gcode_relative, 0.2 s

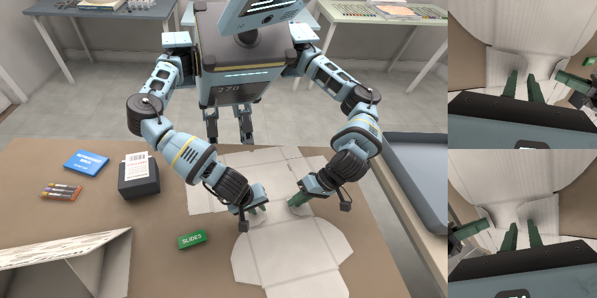R 626 -68 30, 1 49 -87, 0 -87 -49, 22. L 629 60 29, 0 -49 -87, -1 -87 49, 21. Base. Camera 888 -258 667, -63 16 -76, 21 98 3

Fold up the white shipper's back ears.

T1 G91 G1 X0.3 Y0.4 Z-0.4 A-0.3 B0.1 C0.0 S29.0
T2 G91 G1 X-0.3 Y0.2 Z0.5 A0.1 B0.0 C0.0 S28.5
